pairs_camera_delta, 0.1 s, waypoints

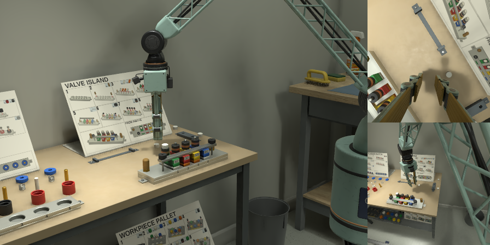R -97 35 1771, 2 96 27, 0 -27 96, 38. Base. Camera 621, -2 -96 -28

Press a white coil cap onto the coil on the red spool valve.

position x=-13 y=+8 z=+76 rotation rx=+0.8 ry=+3.9 rz=+1.7 | base forward=+0 left=+0 turn_left=+0.0
